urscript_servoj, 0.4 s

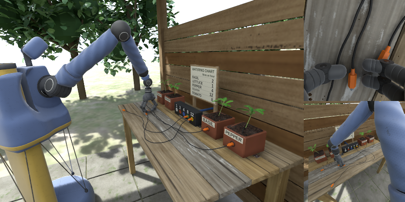R joints -24 131 -10 112 -41 22 -22, 583 -641 7, -2 1 -100, -86 50 2, 25, tips 0 -25 159, 15 22 158, -15 23 160. Torso joints 546. Base. Camera -627 -1304 524, 85 44 -29, 44 -89 -7
servoj([-0.4239, 2.2886, -0.1664, 1.9565, -0.7215, 0.3813, -0.3916])
rq_move(213)
set_thumb([0.000, -0.025, 0.159])
set_index([0.015, 0.022, 0.158])
set_middle([-0.015, 0.023, 0.160])
set_torso([0.546])
set_base([0.000, 0.000, 0.0000])

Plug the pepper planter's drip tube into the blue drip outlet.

servoj([-0.4032, 2.2806, -0.1800, 1.9669, -0.7177, 0.3644, -0.3930])
rq_move(210)
set_index([0.015, 0.026, 0.163])
set_middle([-0.015, 0.024, 0.160])
set_base([0.000, 0.000, -0.0001])
